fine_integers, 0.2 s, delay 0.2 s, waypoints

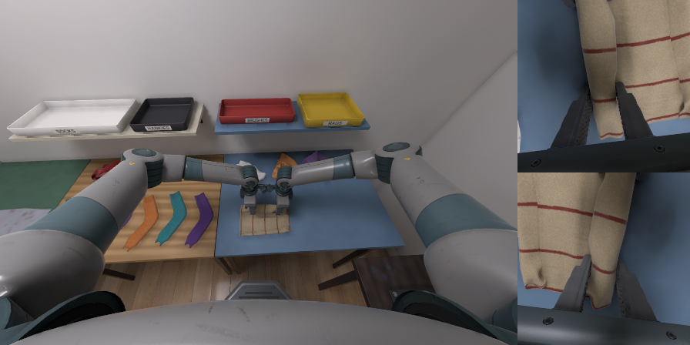R 521 -97 15, -3 4 -100, 100 0 -3, 34. L 523 28 17, -3 -4 -100, -100 0 3, 34. Base. Head 0 52. Camera 132 -1 807, 62 0 -79, 0 -100 0
52077,-9660,1516,-21888,-21937,-111,3352,52263,2822,1675,21832,-21912,102,3356,0,0,0,-14,9018

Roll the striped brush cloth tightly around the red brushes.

51781,-9678,1521,-21812,-21894,42,3053,52004,2789,1686,21860,-21944,179,3056,-53,-64,4,-14,9007
